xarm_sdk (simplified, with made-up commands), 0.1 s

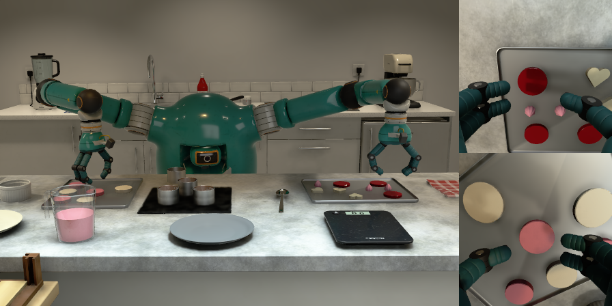R 471 -301 48, 1 1 -100, 88 -47 0, 54, tips 0 -36 134, 12 35 134, -12 35 134. L 517 566 73, 1 0 -100, -2 -100 0, 54, tips 0 36 133, 12 -35 134, -12 -35 134. Base. Camera 2003 127 448, -98 -2 -21, -2 100 -1
right.set_servo_cartesian([470.6, -301.3, 48.3, 179.9, -0.6, 62.2])
right.set_gripper_position(361)
right.move_thumb(0.0, -35.6, 133.8)
right.move_index(11.5, 35.0, 134.5)
right.move_middle(-11.5, 35.1, 134.3)
left.set_servo_cartesian([517.2, 565.6, 73.0, -179.8, -0.4, -1.4])
left.set_gripper_position(364)
left.move_thumb(0.0, 36.0, 133.3)
left.move_index(11.5, -35.1, 134.5)
left.move_middle(-11.5, -35.1, 134.5)
base.move(0.0, 0.0, 0.0)

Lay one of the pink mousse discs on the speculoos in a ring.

right.set_servo_cartesian([470.6, -301.3, 41.3, 179.9, -0.5, 62.2])
right.set_gripper_position(359)
right.move_thumb(0.0, -35.5, 133.2)
right.move_index(11.5, 34.5, 134.0)
right.move_middle(-11.5, 35.2, 134.4)
left.set_servo_cartesian([517.3, 565.7, 72.9, -179.8, -0.4, -1.4])
left.set_gripper_position(363)
left.move_thumb(0.0, 35.5, 133.5)
left.move_index(11.5, -35.2, 134.4)
left.move_middle(-11.5, -35.2, 134.4)
base.move(-0.2, 0.0, 0.0)
